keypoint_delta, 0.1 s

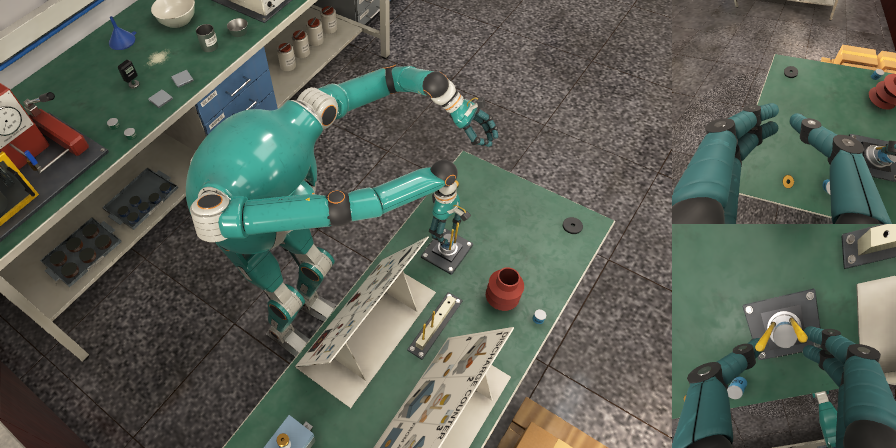R 217 1428 946, 12 98 -14, -72 -1 -69, 42, tips 0 -30 145, 12 30 147, -12 29 146. L 351 1287 1173, 69 65 -33, -45 2 -89, 12, tips 0 15 145, 12 -14 146, -12 -14 147. Base. Camera 1531, -7 82 57, 100 8 0

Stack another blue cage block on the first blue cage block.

R488457509497500497504500503t500499500i500500500m500500500 L500500500t500500500i500500500m500500500 B500500500
